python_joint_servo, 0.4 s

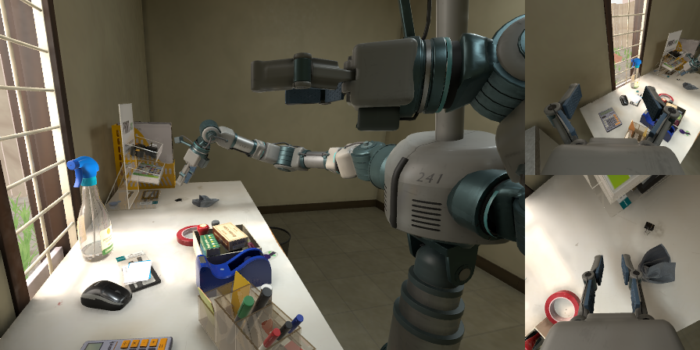R joints 78 64 -44 81 -123 86 39, 629 -560 130, 45 -24 -86, -52 -85 -4, 30. L joints 78 47 -12 129 -113 73 21, 511 187 443, 81 -58 -7, -58 -81 -11, 96. Torso joints 189. Base. Camera 598 492 429, -24 -93 -26, -97 25 3
right.servo_j([1.362, 1.114, -0.770, 1.415, -2.150, 1.510, 0.688])
right.gripper.move(0.030)
left.servo_j([1.356, 0.815, -0.203, 2.251, -1.975, 1.274, 0.375])
left.gripper.move(0.096)
torso.move(0.189)
base.move(0.000, 0.000, 0.000)

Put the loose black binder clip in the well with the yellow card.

right.servo_j([1.333, 1.057, -0.820, 1.223, -2.399, 1.418, 0.918])
